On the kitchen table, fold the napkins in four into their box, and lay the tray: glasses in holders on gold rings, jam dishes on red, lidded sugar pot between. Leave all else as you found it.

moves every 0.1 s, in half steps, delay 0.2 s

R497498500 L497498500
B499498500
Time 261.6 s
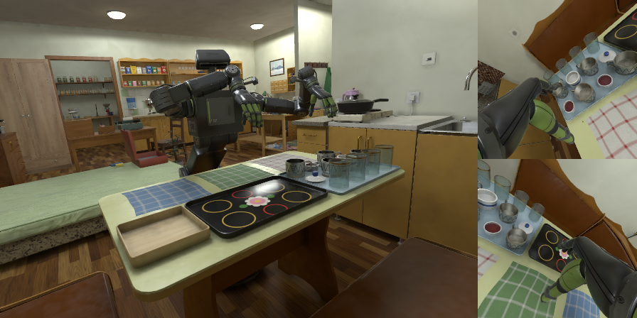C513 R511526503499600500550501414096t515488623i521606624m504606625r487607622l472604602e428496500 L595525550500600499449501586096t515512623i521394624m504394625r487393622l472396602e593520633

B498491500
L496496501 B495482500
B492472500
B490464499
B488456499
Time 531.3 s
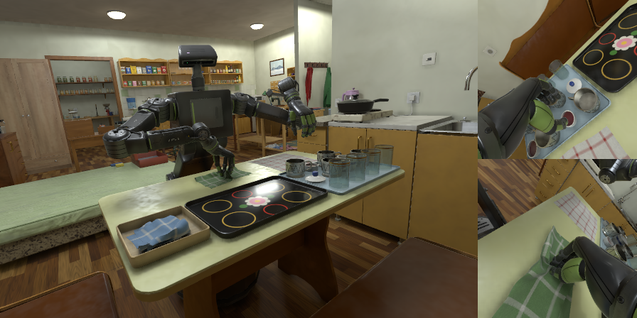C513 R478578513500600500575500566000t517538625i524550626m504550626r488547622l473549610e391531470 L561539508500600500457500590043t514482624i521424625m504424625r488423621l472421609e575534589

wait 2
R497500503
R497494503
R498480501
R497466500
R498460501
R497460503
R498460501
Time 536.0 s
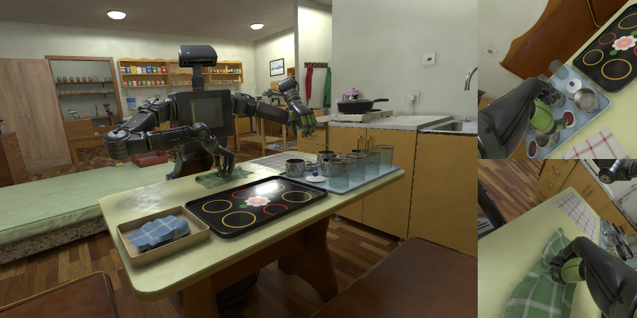C513 R478578513500600500575500566000t515539625i522551626m504549625r488548622l472550610e391532470 L561539508500600500457500590043t514482624i521424625m504424625r488423621l472421609e575534589

Rt500493500i499508499m500509500
Ri500504499m500504500l501504500
Rt500498500i500501500r500502500l501503500
hold
Rt500497500i500503500m500503500r500504500l500505500
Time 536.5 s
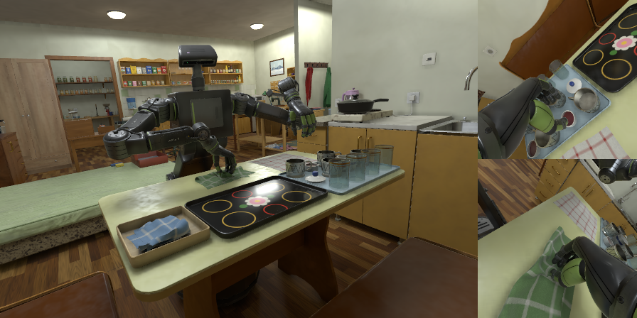C513 R478578513500600500575500566011t515534624i521560625m504560625r488560622l472561610e391532470 L561539508500600500457500590043t514482624i521424625m504424625r488423621l472421609e575534589

Ri500503500
hold
R498500501
R498502501t500496500i500504500m500504500r500504500l500503500
hold
R497502500t501495501i500504500
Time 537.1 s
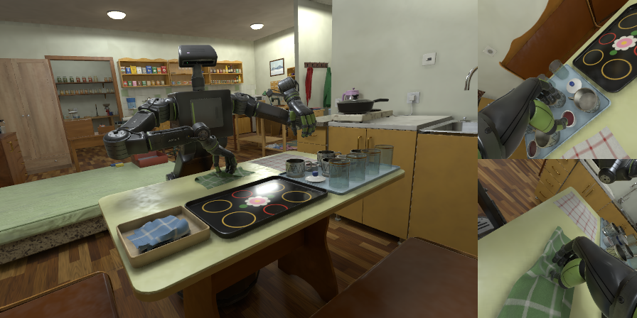C513 R478578513500600500575500566016t515531624i521563625m504563625r488564622l472566610e391532471 L561539508500600500457500590043t514482624i521424625m504424625r488423621l472421609e575534589

Ri500503500
Rt501492501i500507500m500504500r500504500l500504500
Rt501491501i500507501
Rt501490501
R497500500i500501501
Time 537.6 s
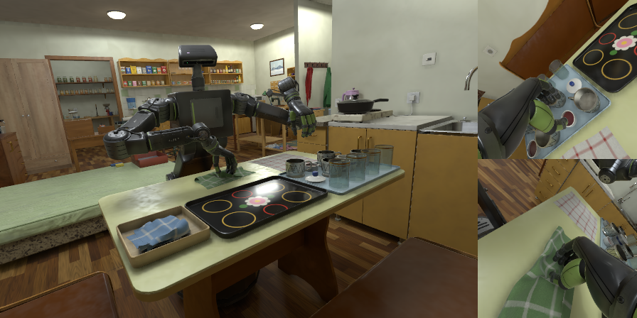C513 R478578513500600500575500566026t515527624i521569625m504568625r488569622l472570610e391532471 L561539509500600500457500590043t514482624i521424625m504424625r488423621l472421609e575534589

Rt500489500i500505500m500504500r500503500l500504500
Rt500490500r500503500
Ri500506500
hold
R498500501t500493500i501507500m500504501r500504500l500504500
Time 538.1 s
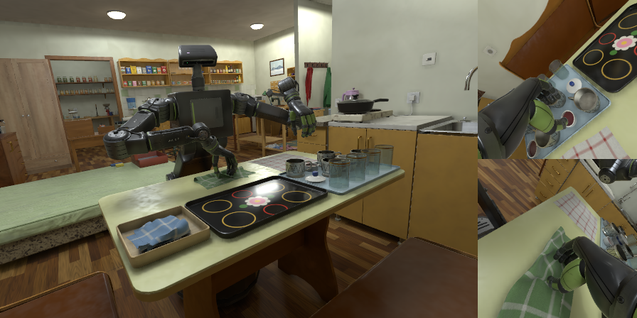C513 R478578512500600500575500566040t515518624i521573625m504573625r488573622l472575610e391532471 L561539508500600500457500590043t514482624i521424625m504424625r488423621l472421609e575534589

Ri501508500
Rt500492499i501511499m500506500r500506500l500506500
Rt500493500i500510500m500506500
Ri500504500m500507500r500503500
R498500501t500502500i499497500
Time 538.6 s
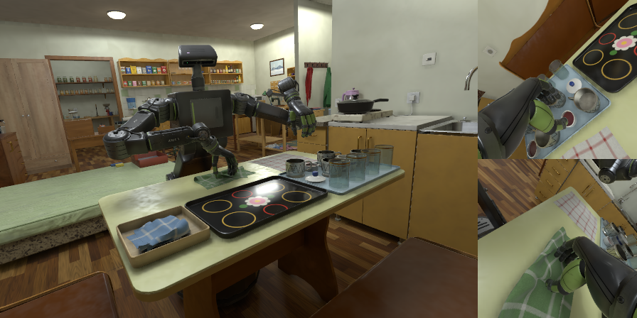C513 R478578512500600500575500566055t516510624i522583625m504577625r487579622l472581610e391532471 L561539508500600500457500590043t514482624i521424625m504424625r488423621l472421609e575534589

Rt500506500i499495500m500504500
Ri500495500
Ri500496501m500502501
Rt500505500i500497500m500500501r500496500l500496500
Rt500511499i500494500m500497500
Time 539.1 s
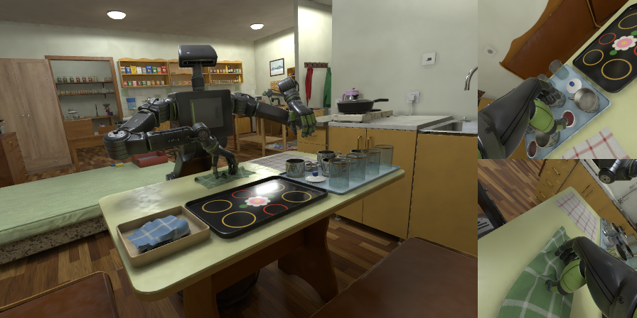C513 R478578513500600500575500566055t516511624i521582625m504582625r487581622l472583610e391532471 L561539508500600500457500590043t514482624i521424625m504424625r488423621l472421609e575534589

Rt499500500i500499500m500499500r500501500l500501500
Rt499494500i500505500m500503500r500506500l500506500
Ri500506500
Ri500506500m500504500
Ri500504500
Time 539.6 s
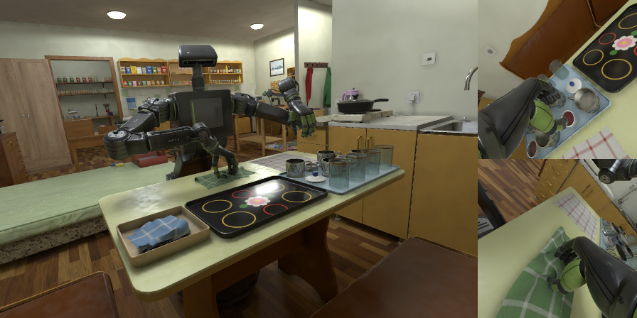C513 R478578513500600500575500566050t515515624i521579625m504581625r487581622l472583610e391532471 L561539508500600500457500590043t514482624i521424625m504424625r488423621l472421609e575534589

hold
Rm500502501
Rm500501501
Ri500501500
hold
Ri500498500
hold
L496498501500502500500l500501500
R498496501m501501501 L490500501500506500500
R498488501 L480502502500512500500t501497500i500501500m500501500r500502500l500502500
R498478501 L470504502500520500500t501492500i500504500m500502500
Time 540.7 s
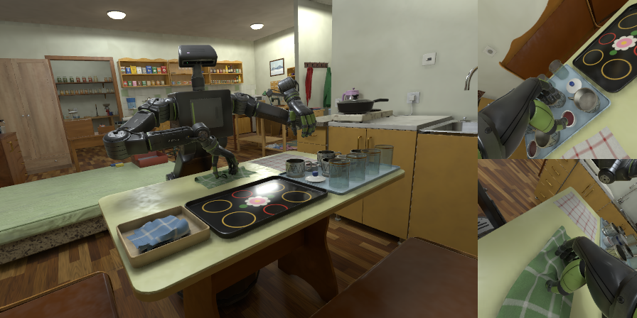C513 R478578513500600500575500566058t515510624i521584625m504584625r487584622l472585610e391532471 L561539508500600500458500591043t514482624i521424625m504424625r488423621l472421609e575534589

R497470500i500499500m500499499 L460504500500528500500t501499500i500501500m500501500r500503500l500502500
R496466498m499498499 L453506501500534500500t500494499i500504500m500503500
R495470494500502500500t501504500i500498500r500499500l500497500 L449510502500536500500t500499500i500501500m500501500r500502500l500502500
R491476489500504500500t500501500m500498500l500499500 L446512502498536501500t500494500i500503500m500502500
R488482484500506500500t500503500m500499500r500497500l500498499 L446514502500536500500t500503501i500500501
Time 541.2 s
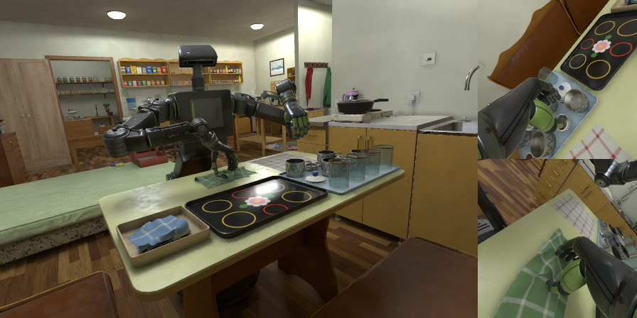C513 R478572512500600500575500566058t515510624i521583625m504583625r487584622l472585610e391529470 L551541508500600500481500598035t515477624i521427625m504426625r488426621l472424609e574536589

R484486479500508500500t500508500i500496500m500498500 L442516503500536500500
R482490476500510500500t500502500i500499500m500499500r500497500l500498500 L439516503498536501500i500499500
R480490475500508500500t501507500i500496500m500497500 L440516505498536501500
R482490476500508500500t500501500i500499500m500499500r500497500l500497500 L442516503500538500500
R482490476500510500500t500507500i500496500m500498500 L442518503500538500500
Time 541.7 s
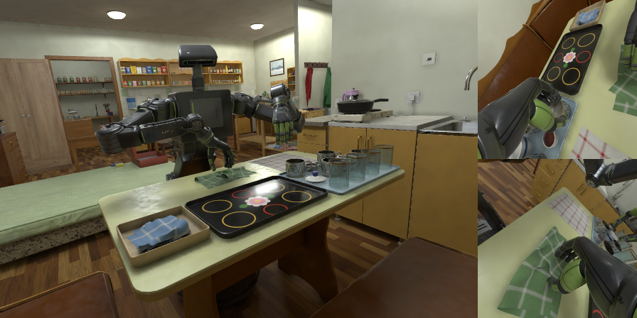C513 R475569507500600500579500561048t515517624i521580625m504581625r487581622l472582609e386527470 L538545509500600500511500599035t515478625i521428626m504428625r488427621l472425609e573539587

R482490476500510500500t500499500i500499500m500499500r500497500l500497500 L442518503500536500500
R482490476500508500500t500504500i500497500m500498500 L440516505500536500500
R482490476500508500500t500499500i500497500m500495500r500497500l500497500 L442516506500536500500
R482490476500508500500m500495500 L443518505500538503500
R485492476498508501500t500499500i500497500m500495500r500497500l500498500 L445518504500536503500
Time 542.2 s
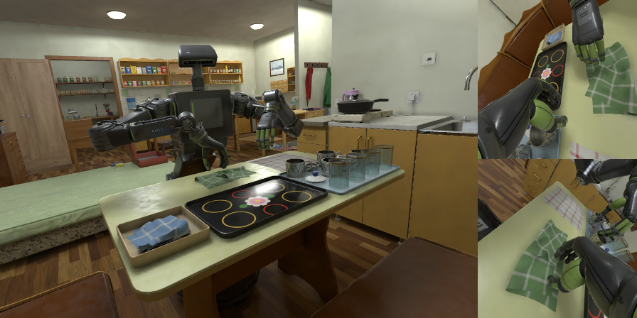C513 R470566500500600500584500554042t515520624i521577625m504579625r488577622l472578609e378524472 L522551509500600500544500590036t515479625i521427625m504428625r488427621l472425609e570543582

R487494479498508501500t500504500m500501500 L447522504500532500500
R492498485500506500500t500499500i501500500m499500500l501499500 L454526503500530500500
R498502491t500505500i500497500m500498500 L459532502500528500500
R502504496500502500500t500499500i499500500m501500500 L463534500500524500500
R504506499t500505500i500497500m500499500 L469532501498518501500
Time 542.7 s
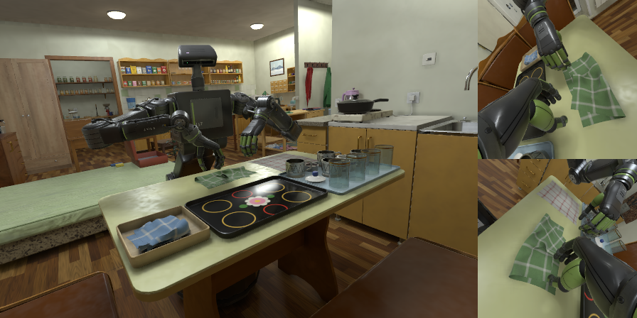C513 R467565494500600500588500548037t515522624i521573625m504575625r488573622l472575609e373523474 L507558510500600500572500569036t515479625i521427625m504428625r488427621l472425609e564549575

Rt500498500i500501500m500499500 L477526501498514501500
R501502502 L486518502500510500500
R501500502 L493508501
L497502503
hold
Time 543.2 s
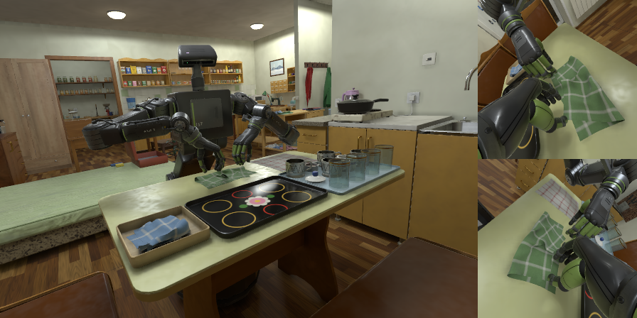C513 R467567493500600500588500548034t515523624i521572625m504572625r488573622l473575609e373523474 L501565509500600500581500558036t515479625i521427625m504428625r488427621l472425609e562552574

hold
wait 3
R501498504 L501498502
hold
hold
hold
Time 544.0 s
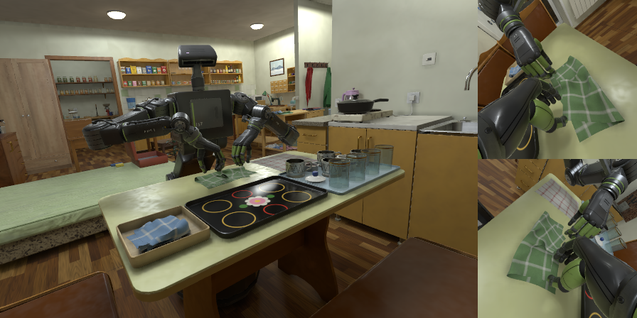C513 R467567494500600500588500548036t515521624i521572625m504572625r488573622l473575609e374523474 L500565509500600500581500558036t515479625i521427625m504428625r488427621l472425609e562552574

R501500502 L500500503500502500500
R503504503t500501500r500499500l500499500 L500506503i500501500
R502512506500498500500 L498512501500502500500
R504518507 L496518501500504500500t500499500m500501500r500501500l500501500
R504524507500496500500i500499500 L494524500498506501500
R505528509500496500500 L494530500498506501500
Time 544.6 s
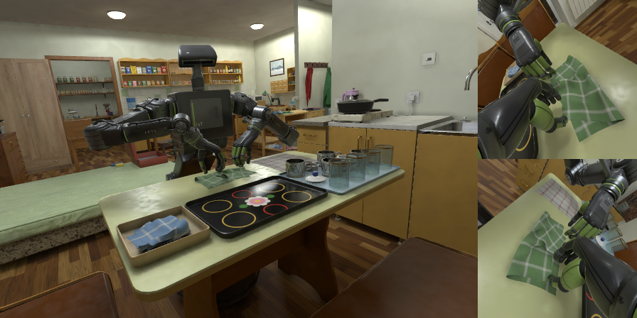C513 R468568494500600500588500548035t515522624i521572625m504572625r488573622l473575609e374524474 L500567509500600500582500557036t515479625i521428625m504428625r488427621l472425609e561552574

R507526508e507506499 L496528498
R505522506499498498500t500501500 L496524501499502498500
R501518504t500500501m500499500 L497518503499502498500
R500514503t500500501 L498514501500502500500
R500508503t500499500 L500508500
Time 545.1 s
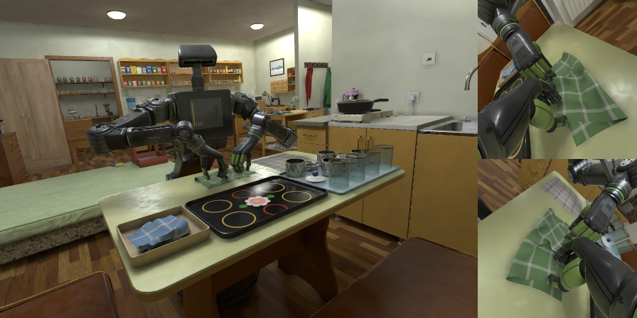C513 R469575495500600500586500550034t515522624i521571625m504572625r488572622l473574609e376527474 L499574509500600500584500554034t515478625i521428625m504429625r488428621l472426609e560555576

Rt500500499 L500504503
R500500503
hold
hold
hold
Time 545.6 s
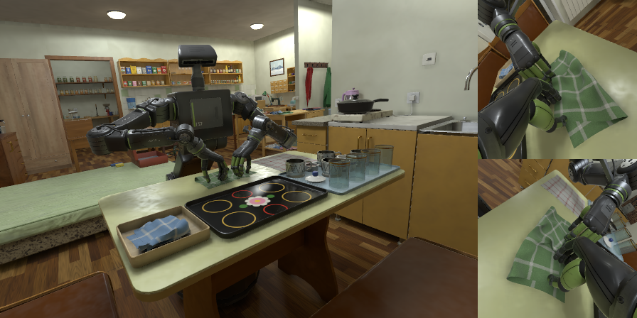C513 R469578496500600500586500551034t515522624i521571625m504571625r488572622l473574609e376528474 L499577509500600500585500553034t515478625i521428625m504429625r488428621l472426609e559556577

R500500500 L500500500
R500504500 L500504500
R498508501 L498508501
R500508503 L500508503
R498510501 L500506503
R498508501
R498506501t500501501
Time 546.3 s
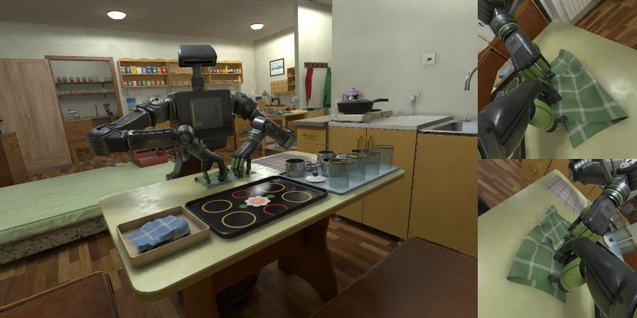C513 R470578496501600500586499551034t515522624i521571625m504571625r488572622l473574609e376528474 L499578509500600500585500553034t515478625i521428625m504429625r488428621l472426609e559556578

R498504501
Rm500501501
Rt500501500m500501500 L501504502
hold
Li500501500
hold
Ri501501501 Lm501500500
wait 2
R498504501500500503500 Lt500500499
L500502503
Ri500501500 Lm499500501
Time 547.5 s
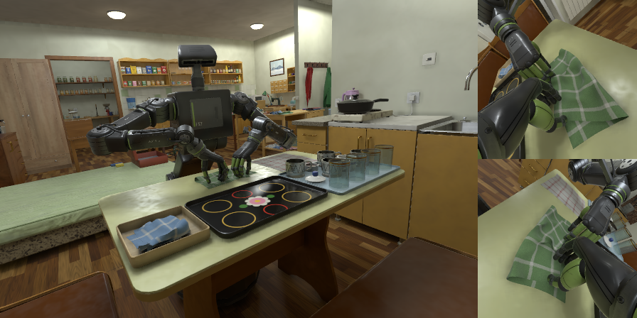C513 R470578496501600500586500551034t515522625i521571626m504572625r488572622l473574609e376528474 L499578509500600500585500553034t515478625i521429625m505429625r488428621l472426609e559556578

Rt500506500i500493500m500496501r500495500l500495500 L500504503t500497500i500505500m499504500r500504500l500506500
Lt500497501m500505500
Rt500506500m500495500r500494500l500495500 L501504502502500499500t500497501i500505500m500505500r500504500l500505500
R498506501t500505499i500492499m500494499r500494500l500495500 Lt500497500i500506500m500505500r500504500l500505500
Rt500505499i500492499m500494499r500494500l500495500 Lt500495500i500506500m500505500r500504500l500505500
